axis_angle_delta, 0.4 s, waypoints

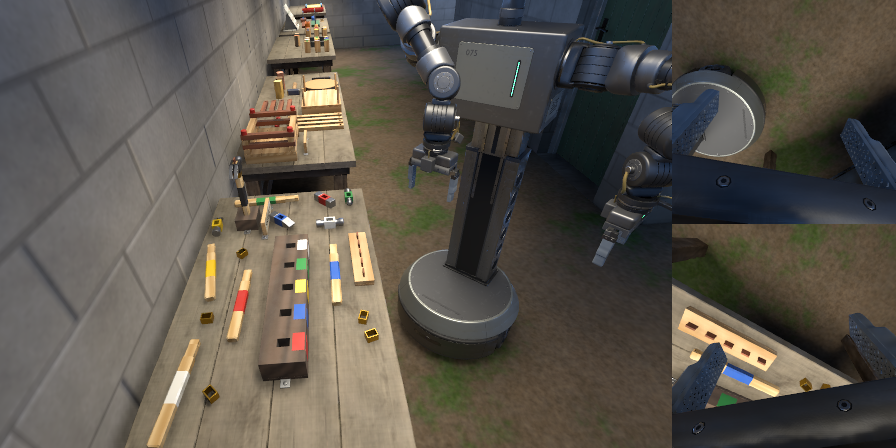R 453 16 274, 0 0 -100, 0 100 0, 110. L 378 450 234, 0 0 -100, 98 -19 0, 110. Base. Camera 1271 413 818, -59 -55 -59, -66 75 -5

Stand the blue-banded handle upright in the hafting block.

right position: 0.3 0.0 -0.2; rotation: 0.30 0.95 0.07 0.2
left position: 0.3 0.0 -0.1; rotation: 0.12 0.99 -0.03 0.3
base: 6.8 -0.1 -0.9
